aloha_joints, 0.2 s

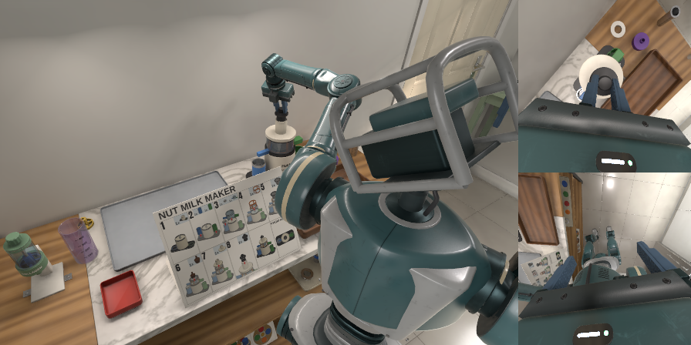R joints 160 24 -116 84 -30 106 -126, 333 -116 1419, 0 0 -100, 0 -100 0, 110. L joints 114 9 94 77 87 82 -74, 455 606 1183, 37 7 -93, 20 -98 1, 22. Torso joints 483. Base. Camera -435 -61 1734, 59 52 -62, 66 -75 0
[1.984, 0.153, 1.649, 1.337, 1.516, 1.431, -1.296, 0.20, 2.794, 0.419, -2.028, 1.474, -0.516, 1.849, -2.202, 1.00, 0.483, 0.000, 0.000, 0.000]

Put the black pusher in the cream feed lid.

[1.977, 0.152, 1.655, 1.344, 1.523, 1.423, -1.302, 0.15, 2.794, 0.419, -2.028, 1.474, -0.516, 1.849, -2.202, 1.00, 0.483, 0.000, 0.000, 0.000]
